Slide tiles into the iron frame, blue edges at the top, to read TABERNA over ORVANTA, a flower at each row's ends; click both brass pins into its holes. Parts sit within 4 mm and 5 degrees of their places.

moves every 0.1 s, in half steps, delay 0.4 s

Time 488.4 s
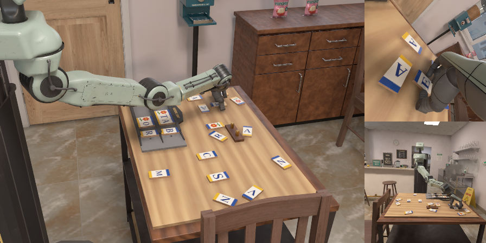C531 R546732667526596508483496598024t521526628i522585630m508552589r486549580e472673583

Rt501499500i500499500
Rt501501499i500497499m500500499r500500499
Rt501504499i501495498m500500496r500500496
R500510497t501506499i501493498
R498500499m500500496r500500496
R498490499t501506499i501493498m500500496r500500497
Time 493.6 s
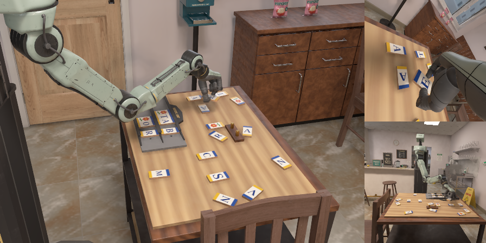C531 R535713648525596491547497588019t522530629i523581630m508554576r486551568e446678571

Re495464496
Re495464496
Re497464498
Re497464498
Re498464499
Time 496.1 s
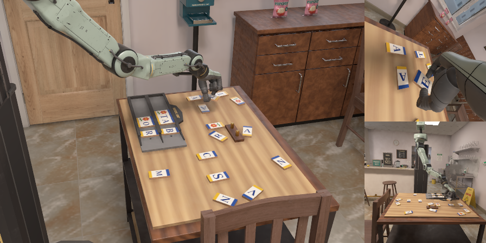C531 R535712648525596491547496588019t521530629i523581631m508554576r486551568e447634571

R479504470500530500500
R474504461500540500500i501493498
R473504456500546500500
R472504453498550499500
R471506452498552499500
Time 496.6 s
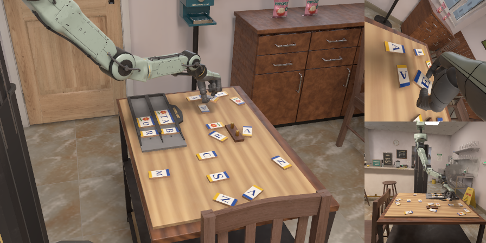C531 R532713644523597488559496581019t521530629i523581631m508554576r486551568e442639569

R467506449498556499500
R465506445499560502500
R465506443499560502500
R465508443497560500500
R464508444497560500500
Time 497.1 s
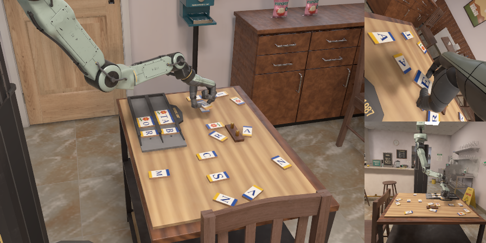C531 R524714631515597479590496544019t521530629i523582631m508554576r486551568e431646565

R465506445497560500500
R465506445497562500500
R465506443499562502500
R465506443499560502500
R464508444498560503500
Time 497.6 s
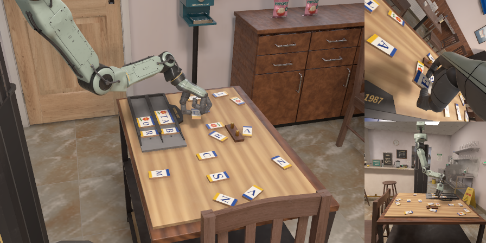C531 R514716616502597475600496494019t521530629i523582631m508554576r486551568e427648564

R464508444498560503500
R465508443499562502500
R465510443499562502500
R465512445498560503500
R467514447498556503500
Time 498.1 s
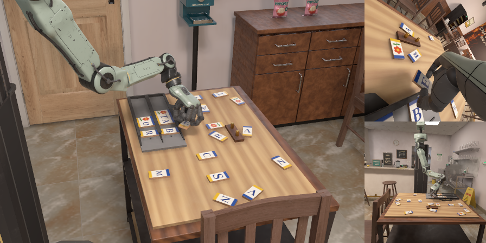C531 R504718601488597478580497440019t521530629i523582631m508554576r486551568e427647565

R470514453499550502500
R477512466499536502500
R488506479499522502500
R494502491t501505498
Rt501502498i501495498
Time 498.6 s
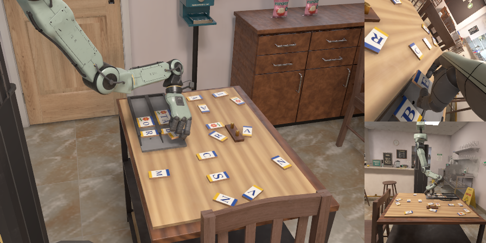C531 R494722587478597488536497407019t521530629i523582631m508554576r486551568e431646563

R500500500499500502500t501501499i501496499m500499501
Rt500501499r500500501
Ri501496498m500499502
R499504502r500499502
R496516502
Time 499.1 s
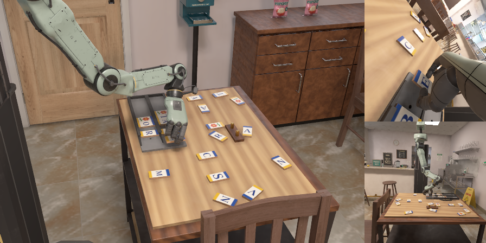C531 R492723583476597491523496403019t522530629i523582631m508554576r486551568e432646562

R495522504
R495520506
R497514510i500496499
R497508515m500500501
R494506523
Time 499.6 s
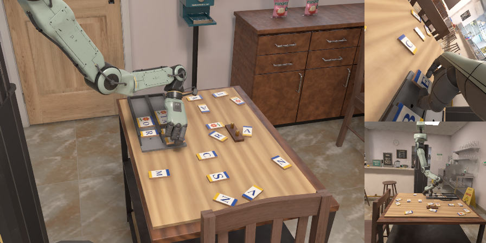C531 R491726583476596490523496403018t522530629i523582631m508553578r486550570e433646563

R490504537
R489506549t500502498i501495498
R489504553t500502499m500500499r500501499
R489504553502498501500
R489504553t500503499i501494499m500500498
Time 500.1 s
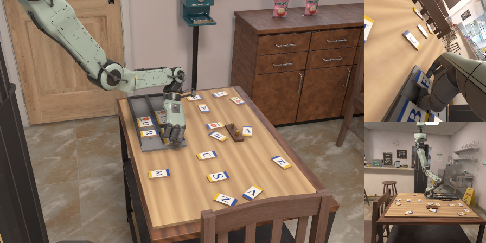C531 R490728588476597491523496403018t521530629i523582631m508553579r486550570e434644566

R487504545r500500499
R492504524t500504498i501493498m500501498
R498502506t500505498i501492497
hold
Rt501504499
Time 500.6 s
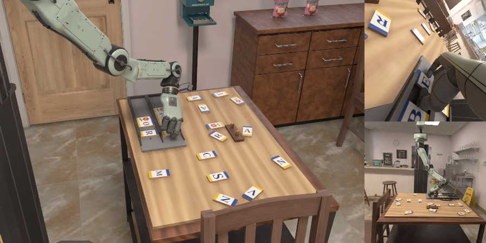C531 R487729603476597491524497403018t521531628i523582630m508553577r486551569e439634579

R500500500500500500500
Rr500501499
hold
hold
Rt500503499i501494498
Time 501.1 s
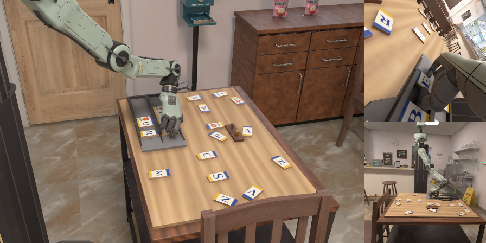C531 R487729603476597491523497403018t521531628i523583630m508554576r486551568e439634580

R498502503t500501500i500498500
Rt500499500i500501500
R498502503
Rt500498500i500501500
hold
Rt500496500i500503500
Rt500491502i499507501m500499504r500498504
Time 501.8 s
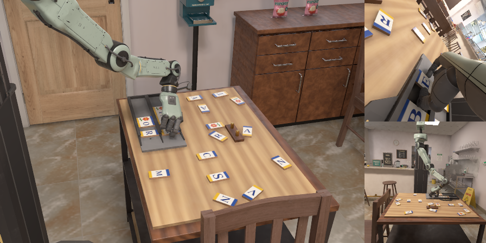C531 R487729604476597491523496403020t521530628i522584631m508554576r486552567e439633580

Rt500490503i499506502m500499507r500497508
Rt500490503m500500507r500497509
Ri499503502m500500507r500498507
Rt501494502m500500506r500499505
R498502499m500499506
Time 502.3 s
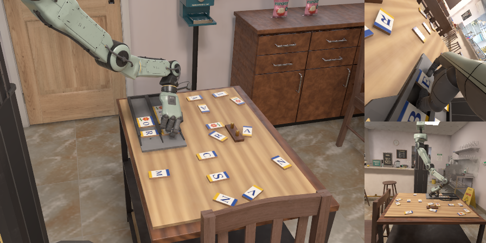C531 R486729604476597491523497403027t521525628i522589631m508554578r486551569e439634580

R498494499t502497502
R500484497
R500476497t501501501i500499499
R503472492t499504499
R515472476500496500500t499504499
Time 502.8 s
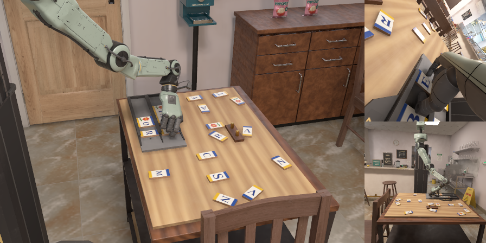C531 R487728604476597491523497403034t521519630i521591633m508553588r486548579e439634580

R533472457501492496500i500499500
R552482431502488494500
R565494414502486494500
R571500405502484494500
R573500405503482492500
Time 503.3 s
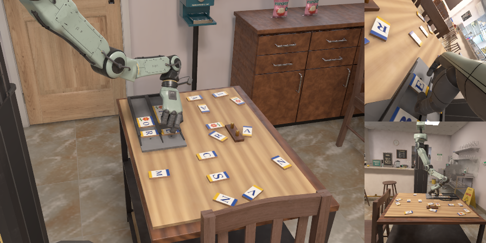C531 R488722602476597491525497403033t521520631i521592632m508552590r486548579e436639575

R575502403501482491500
R575502403501482491500
R575500403504482491500
R573500402504482491500
R575500403504482491500
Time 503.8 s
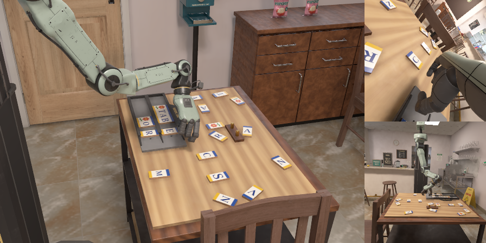C531 R506719579482598491538498407031t521521631i521591632m508552590r486548579e434647559

R573502405504482491500
R575502403503482490500
R575502403503484492500
R575500403504484491500
R573502405504482491500
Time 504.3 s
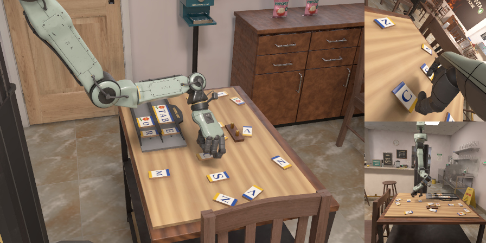C531 R529720550491599493554499416031t521521631i521591632m508552590r486548579e435650544

R571506408506484492500
R565508416505486494500
R549508439502488494500
R530506462502492494500
R513502482
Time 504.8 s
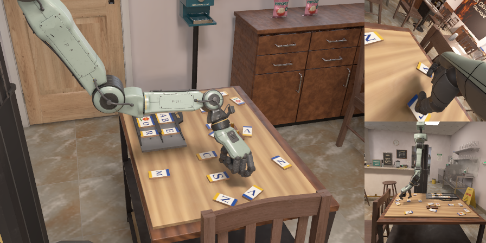C531 R549720524498600497567499426031t521521631i521591632m508552590r486548579e444647534

hold
hold
hold
R502524501
R502544501500502500500
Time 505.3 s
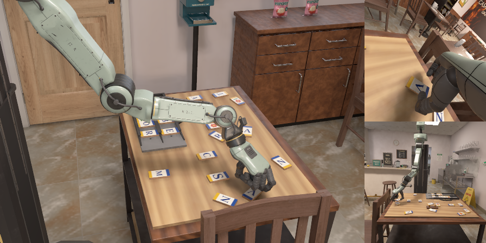C531 R558722512501600499572499431031t521521631i521591632m508552590r486548579e449644529

R500544500
R500534500
R500526500
R500520500
hold
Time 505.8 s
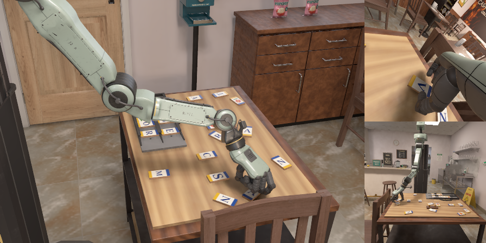C531 R559728512501600499572498430031t521521631i521591632m508552590r486548579e452642530

hold
R498514499499500502500t501501499i500498499
Rt502505499i501495499
hold
Rt501504500
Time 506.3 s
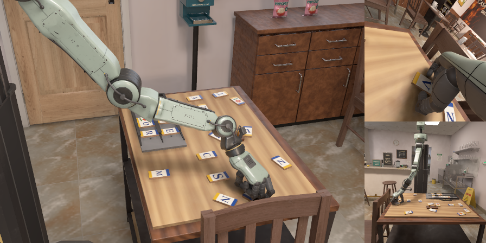C531 R559732512502600499572498430031t521522630i521591632m508552590r486548579e455640530

Ri500495500
Rt500503500
Rt500504500i500495500
Ri500495500
Rt500504500
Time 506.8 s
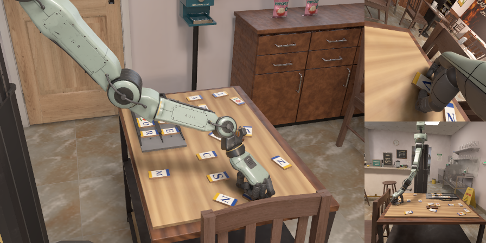C531 R559732512502600499572497430025t522525629i522587630m508552590r486548579e455640530

Rt501500500i500499500
Rt500502499i500498499m500500498r500501499
Rt501505499i501495498m500499496r500500496
Rt501506499i501494498
R497498500t501506499i501493498m500500496r500500496
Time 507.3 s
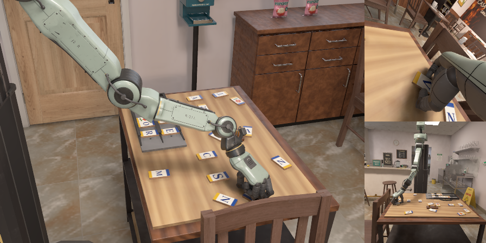C531 R559732512502600499572498430020t522528628i523582630m508553589r486548579e455640530

R497486500m500500496r500500497
R500476500m500500496r500501497
R500470500m500500496r500501497
R492460504500496500500
R485454511500488500500m500500496r500501497
R470464525500472500500
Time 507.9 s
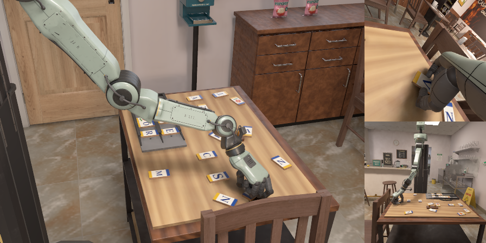C531 R559731512501600499572498430018t523530628i523581629m508552583r486548574e454641530

R453478538500458500500m500501497r500501497
R438490544500448500500
R432498550500444500500
R433502552502442501500t499505498m500501499r500501499
R433502552502440501500
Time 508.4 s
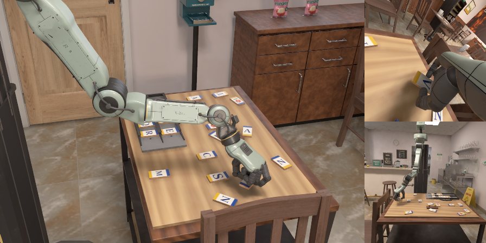C531 R552720517502600498584498446018t523530628i523582630m508552577r486550569e438650529

R433502552502440501500
R431502554502440501500
R431500554502440501500
R431502554502440501500
R433502552502440501500
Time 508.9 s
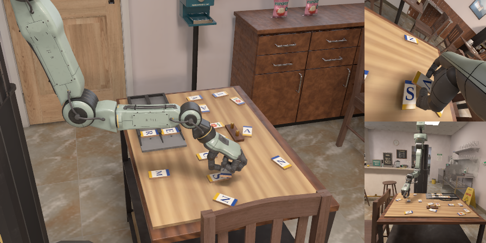C531 R533720532502600499600498498018t522530628i523582630m508554576r486552567e416657529

R431502554503440502500
R431502554503440502500
R431502554502440501500
R431502554502440501500
R431500554503440502500
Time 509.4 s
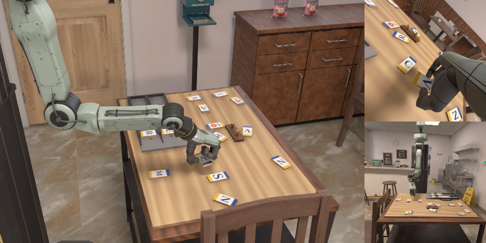C531 R514720547502600500585498553018t522530628i523582630m508554576r486552567e404659528

R431502554502440504500
R431502554500442503500
R430504556500442503500
R429506555500440503500
R433510552502442504500
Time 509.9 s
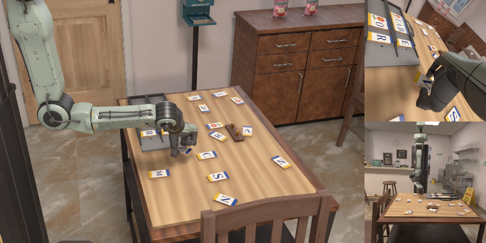C531 R497720560502600501548498588018t522530628i523582630m508554576r486552567e400659529

R439516547502448504500
R454516536502460501500
R471510523502474501500
R486506512500488503500
R496502505
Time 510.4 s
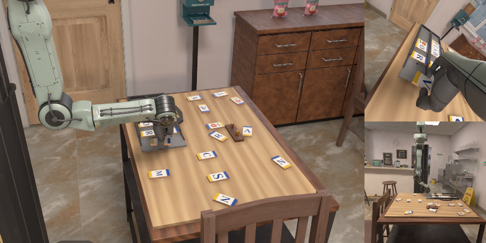C531 R477722576500600501490499600018t522530628i523582630m508554576r486552567e400659530

R500500500502500501500
hold
hold
R497514500
R493526503
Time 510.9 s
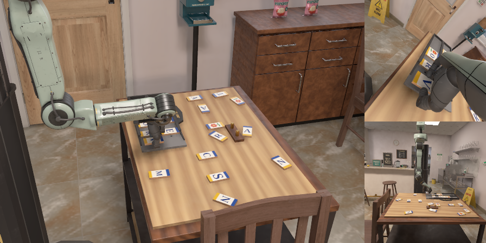C531 R473723579500600502478498598018t522530628i523582630m508554576r486552567e401659530

R494524505
R495516506
R497510510
R496506519
R493504534
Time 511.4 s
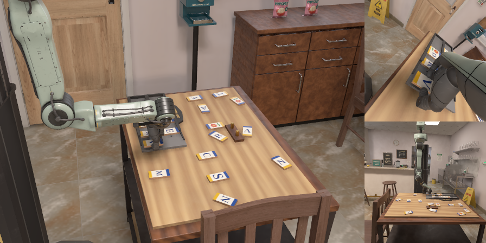C531 R472727580499600502478498598018t522530628i523582630m508554576r486552567e401659530

R489506546
R487506552
R486504554
R486504554
R488504551
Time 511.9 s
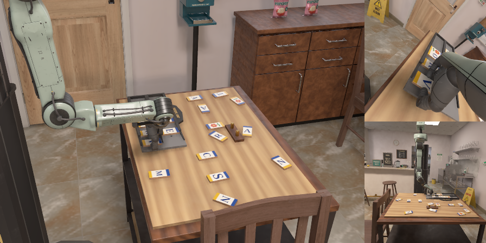C531 R471729586499600502478498598018t522530628i523582630m508554576r486552567e402659531

R493504530
R497504510
hold
hold
R500500500
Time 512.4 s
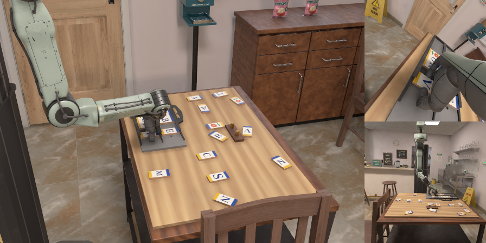C531 R467729600499600502478498598018t522530628i523582629m508554576r486552567e403659532

hold
hold
hold
Ri501494499
R500502500t500502499i500497499
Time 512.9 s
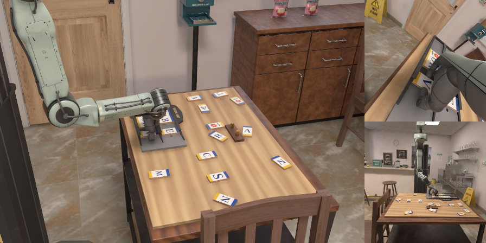C531 R467729600499600502478498598018t522530628i523582630m508554576r486552567e403659533

R500504500t500499500i500500499
Ri500501500
Rt500498500
Ri500501500
Rt500497500i500502500
Rt500493501i499507500m500499503r500499502
Rt499491503i498510503m500499507r500499506
Rt499491504i498510504m500500507r500499506
Rt499492504i498508504m500500507r500499507
Rm500500507r500499506
